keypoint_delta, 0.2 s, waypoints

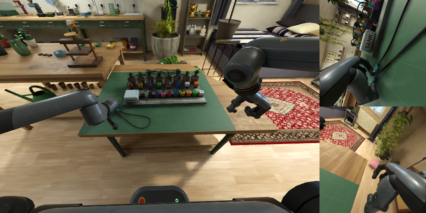R 329 335 270, 0 100 -1, 98 0 -18, 28, tips 17 16 108, 27 77 109, 6 44 75, -13 40 67. L -280 467 399, -45 84 31, -35 15 -93, 8, tips 17 -29 107, 26 -64 109, 6 -44 75, -13 -40 66. Base. Head -1 47. Camera 472, 0 74 68, 100 0 0

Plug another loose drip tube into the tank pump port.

R500500500496500501504500499t500500500i500500500m500500500r500500500 L506501496t500500500i500500500m500500500r500500500 B500500500
